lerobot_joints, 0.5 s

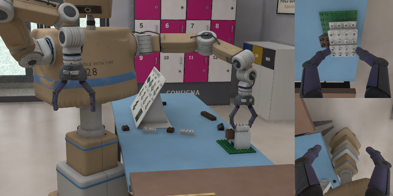R joints 139 35 -115 128 -70 32 -47, 309 -240 296, 0 0 -100, -69 -73 0, 110, tips 0 -63 146, 0 63 146. L joints 100 47 -126 53 -68 22 -20, 438 532 111, 0 0 -100, 47 88 0, 56, tips 0 36 145, 0 -37 146. Torso joints 482. Base. Camera 1376 -797 629, -75 61 -24, 63 78 1
{"right_j1.pos": 139.2, "right_j2.pos": 35.1, "right_j3.pos": -115.2, "right_j4.pos": 127.5, "right_j5.pos": -69.7, "right_j6.pos": 32.4, "right_j7.pos": -46.9, "right_grip.pos": 87, "right_thumb_x.pos": 0.0, "right_thumb_y.pos": -63.4, "right_thumb_z.pos": 145.6, "right_index_x.pos": 0.0, "right_index_y.pos": 63.0, "right_index_z.pos": 146.2, "left_j1.pos": 99.9, "left_j2.pos": 47.2, "left_j3.pos": -126.3, "left_j4.pos": 53.0, "left_j5.pos": -68.4, "left_j6.pos": 22.5, "left_j7.pos": -19.8, "left_grip.pos": 45, "left_thumb_x.pos": 0.0, "left_thumb_y.pos": 35.6, "left_thumb_z.pos": 145.3, "left_index_x.pos": 0.0, "left_index_y.pos": -37.4, "left_index_z.pos": 146.1, "t1.pos": 481.7, "forward.pos": 0.0, "left.pos": 0.0, "turn_left.pos": 0.0}

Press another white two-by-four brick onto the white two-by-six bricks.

{"right_j1.pos": 139.1, "right_j2.pos": 34.9, "right_j3.pos": -115.3, "right_j4.pos": 127.2, "right_j5.pos": -69.7, "right_j6.pos": 32.5, "right_j7.pos": -47.1, "right_grip.pos": 87, "right_thumb_x.pos": 0.0, "right_thumb_y.pos": -63.3, "right_thumb_z.pos": 145.6, "right_index_x.pos": 0.0, "right_index_y.pos": 62.7, "right_index_z.pos": 146.2, "left_j1.pos": 97.1, "left_j2.pos": 46.4, "left_j3.pos": -126.1, "left_j4.pos": 51.3, "left_j5.pos": -66.2, "left_j6.pos": 22.7, "left_j7.pos": -19.6, "left_grip.pos": 33, "left_thumb_x.pos": 0.0, "left_thumb_y.pos": 0.2, "left_thumb_z.pos": 132.6, "left_index_x.pos": 0.0, "left_index_y.pos": 13.8, "left_index_z.pos": 124.2, "t1.pos": 481.5, "forward.pos": 0.0, "left.pos": 0.0, "turn_left.pos": 0.0}
